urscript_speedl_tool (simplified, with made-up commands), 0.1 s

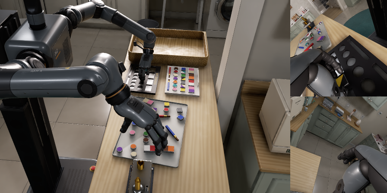R 6 583 541, 0 100 0, 91 0 -41, 96, tips 17 -13 122, 29 106 123, 6 107 125, -18 107 121. L 7 1004 1423, -1 100 2, 18 -2 98, 30, tips 17 -23 123, 26 -70 125, 6 -69 124, -13 -41 59. Base. Camera 1033, 1 63 77, 100 -2 0

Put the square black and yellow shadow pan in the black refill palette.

right: speedl(in_tool([0.000, 0.000, 0.000, 0.00, 0.00, 0.00]), a=5)
right: rq_move(0)
right: set_thumb([0.000, 0.000, 0.000])
right: set_index([0.000, 0.000, 0.000])
right: set_middle([0.000, 0.000, 0.000])
right: set_ring([0.000, 0.000, 0.000])
left: speedl(in_tool([0.007, 0.005, -0.011, 0.00, 0.00, 0.00]), a=5)
left: rq_move(163)
left: set_thumb([0.000, 0.000, 0.000])
left: set_index([0.000, 0.000, 0.000])
left: set_middle([0.000, 0.000, 0.000])
left: set_ring([0.000, 0.000, 0.000])
set_base([0.000, 0.000, 0.00])
